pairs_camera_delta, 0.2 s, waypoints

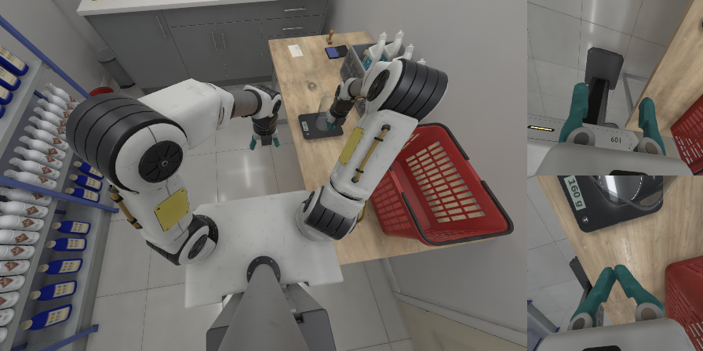R 293 -216 763, 6 33 94, 99 -16 0, 0. L 3 -108 614, 0 39 92, 99 -13 6, 72. Camera 796, 0 -39 -92

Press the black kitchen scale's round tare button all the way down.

R: position x=-24 y=-17 z=+43 rotation rx=+2.9 ry=+1.8 rz=-0.8 | L: position x=+0 y=+0 z=+0
